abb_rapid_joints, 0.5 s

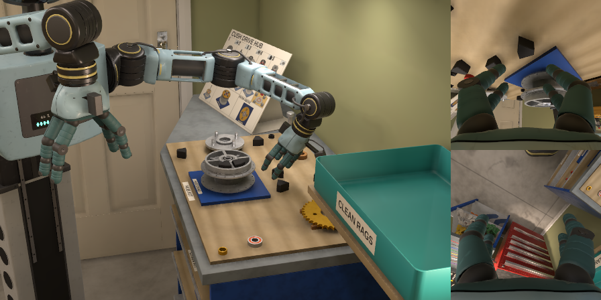R joints 132 17 -125 50 -48 102 114, 560 -191 372, 0 0 -100, 0 100 0, 112, tips 19 -66 131, 19 66 131, -19 66 131, -19 -66 131. L joints 75 66 -80 68 -86 111 -75, 405 475 83, -46 -11 -88, 23 -97 0, 61, tips 18 39 131, 19 -39 131, -19 -39 131, -19 39 131. Torso joints 717. Base. Camera 1347 -639 785, -65 64 -41, 70 72 0
T_ROB_R: MoveAbsJ [131.9,17.1,-125.4,49.7,-47.5,101.8,114.4], vmax, fine, tool0;
T_ROB_R: g_MoveTo 111.7;
T_ROB_R: Set_thumb [18.6,-65.9,131.2];
T_ROB_R: Set_index [18.6,65.7,131.2];
T_ROB_R: Set_middle [-18.6,65.7,131.2];
T_ROB_R: Set_ring [-18.6,-65.7,131.2];
T_ROB_L: MoveAbsJ [74.7,66.4,-80.3,67.6,-86.5,111.0,-74.7], vmax, fine, tool0;
T_ROB_L: g_MoveTo 61.5;
T_ROB_L: Set_thumb [18.5,38.9,131.3];
T_ROB_L: Set_index [18.6,-38.8,130.6];
T_ROB_L: Set_middle [-18.6,-38.6,131.1];
T_ROB_L: Set_ring [-18.6,38.6,131.0];
Set_torso [717.2];
Set_base [0.0,0.0,0.0];

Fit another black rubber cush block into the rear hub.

T_ROB_R: MoveAbsJ [131.8,17.1,-125.4,49.6,-47.5,101.9,114.3], vmax, fine, tool0;
T_ROB_L: MoveAbsJ [73.1,65.8,-80.7,66.9,-86.9,108.8,-75.2], vmax, fine, tool0;
T_ROB_L: g_MoveTo 61.7;
T_ROB_L: Set_index [18.6,-39.0,130.6];
T_ROB_L: Set_middle [-18.6,-38.3,131.4];
T_ROB_L: Set_ring [-18.6,38.2,131.3];
